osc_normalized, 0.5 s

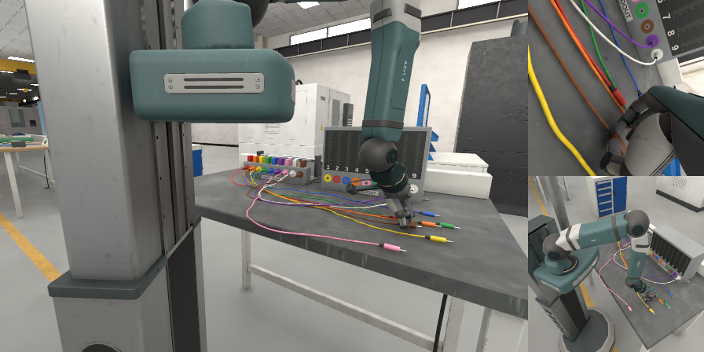R 470 218 2, 32 -22 -92, 56 83 0, 0, tips 17 35 105, 19 57 107, 6 43 70. Base. Camera 129 -393 260, -5 98 -20, 100 5 0

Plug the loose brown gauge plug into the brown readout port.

[-0.001, 0.005, 0.078, 0.000, 0.000, 0.000, 0.99, 0.000, -0.026, 0.019, 0.000, 0.016, 0.011, 0.001, 0.001, -0.029, 0.000, 0.000, 0.000]
